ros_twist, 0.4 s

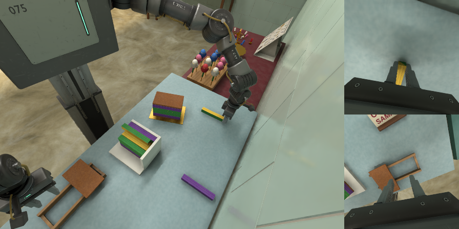R 380 -291 157, 0 0 -100, 0 -100 0, 42. L 549 506 21, 0 0 -100, 25 -97 0, 20. Base. Camera 708 -108 741, -41 45 -79, 69 72 5

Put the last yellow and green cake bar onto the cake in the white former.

right_twist: {linear: {x: 0.000, y: 0.015, z: 0.006}, angular: {x: 0.02, y: 0.00, z: 0.00}}
right_gripper: {position: 0.042}
left_twist: {linear: {x: 0.001, y: 0.000, z: 0.017}, angular: {x: 0.00, y: 0.00, z: 0.00}}
left_gripper: {position: 0.016}
cmd_vel: {linear: {x: 0.000, y: 0.000}, angular: {z: 0.000}}
